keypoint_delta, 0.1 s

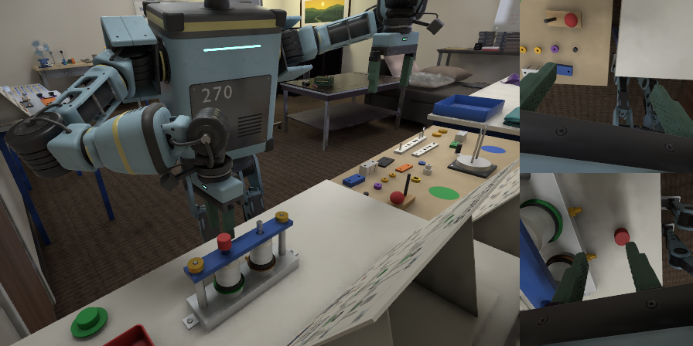R -94 369 493, 0 100 -1, -65 0 76, 45. L 326 148 781, 0 100 0, -86 0 -51, 110. Base. Camera 462, -2 45 90, 100 4 0

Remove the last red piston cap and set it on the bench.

R506452473500500500500500500 L500500500 B500500500
